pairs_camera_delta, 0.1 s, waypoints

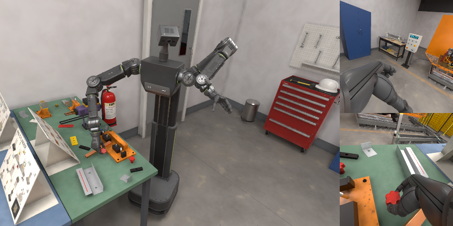R -449 254 1401, 24 69 68, -14 72 -68, 16, tips 13 19 104, 13 59 105, 5 38 52, -8 36 47, -18 35 43. L 275 -14 1101, 3 92 -38, -98 -4 -18, 81, tips 13 10 103, 18 -89 104, 3 -89 105, -11 -90 102, -24 -88 86. Base. Camera 1009, 10 -87 -49

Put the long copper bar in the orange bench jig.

R: position x=+1 y=+16 z=-15 rotation rx=-16.5 ry=+12.8 rz=-19.7 grip=-15 thumb thumb_x=+1 thumb_y=+11 thumb_z=-2 index index_x=+1 index_y=-12 index_z=-3 middle middle_x=+0 middle_y=+0 middle_z=+1 ring ring_x=+1 ring_y=-1 ring_z=+1 little little_x=+0 little_y=+0 little_z=+0 | L: position x=+0 y=+1 z=+0 rotation rx=-0.1 ry=+0.0 rz=+0.0 | base forward=+0 left=+0 turn_left=+0.0
